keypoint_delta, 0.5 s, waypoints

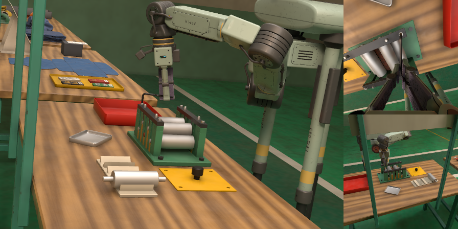R 26 321 1706, 19 98 -1, 6 0 100, 3. Base. Camera 474, 3 22 98, 99 -13 0

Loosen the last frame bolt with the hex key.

R497500517505500520491500510
